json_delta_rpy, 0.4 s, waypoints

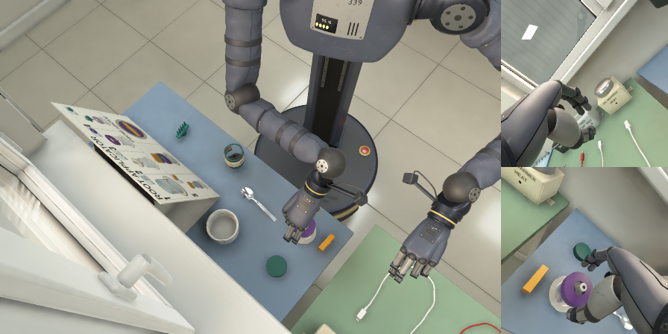R 483 41 70, 0 0 -100, 93 -37 0, 76, tips 15 1 124, 24 92 125, 7 92 125, -10 40 66, -21 39 59. L 548 280 173, 53 -5 -85, -76 41 -50, 26, tips 14 -26 124, 23 -67 125, 6 -67 125, -10 -40 66, -21 -39 60. Base. Camera 809 60 1144, -38 -17 -91, -31 95 -5

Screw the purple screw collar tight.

{"right": {"position": {"x": -0.6, "y": 1.9, "z": 16.0}, "rotation": {"roll": -0.1, "pitch": 0.0, "yaw": 30.4}, "grip": 0.80, "thumb": {"thumb_x": 0.1, "thumb_y": 0.1, "thumb_z": 0.0}, "index": {"index_x": 0.0, "index_y": 0.2, "index_z": 0.0}, "middle": {"middle_x": 0.0, "middle_y": 0.2, "middle_z": 0.0}, "ring": {"ring_x": 0.0, "ring_y": 0.1, "ring_z": -0.4}, "little": {"little_x": 0.3, "little_y": 0.1, "little_z": -0.8}}, "left": {"position": {"x": -0.1, "y": -0.1, "z": 0.2}, "thumb": {"thumb_x": 0.1, "thumb_y": 0.2, "thumb_z": 0.0}, "index": {"index_x": 0.0, "index_y": -0.1, "index_z": 0.0}, "ring": {"ring_x": -0.1, "ring_y": 0.0, "ring_z": -0.8}, "little": {"little_x": 0.2, "little_y": 0.0, "little_z": 0.0}}}
